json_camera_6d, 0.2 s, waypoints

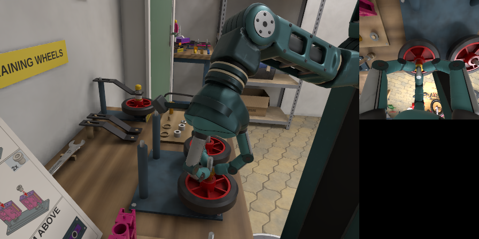R 53 93 410, -4 90 43, 63 -31 71, 16, tips 0 -17 137, 14 8 137, -13 7 137. Base. Camera 329, 4 -90 -43
{"arm": {"position": [0.053, 0.093, 0.410], "rotation": [-0.772, -0.303, 0.559, 0.634, -0.313, 0.707], "gripper": 0.016, "thumb": [0.000, -0.017, 0.137], "index": [0.014, 0.008, 0.137], "middle": [-0.013, 0.007, 0.137]}, "base": [0.000, 0.000, 0.000]}

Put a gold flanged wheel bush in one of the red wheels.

{"arm": {"position": [0.053, 0.099, 0.413], "rotation": [-0.772, -0.303, 0.558, 0.634, -0.312, 0.708], "gripper": 0.001, "thumb": [0.000, -0.011, 0.133], "index": [0.005, 0.001, 0.129], "middle": [-0.005, 0.001, 0.131]}, "base": [0.000, 0.000, 0.000]}
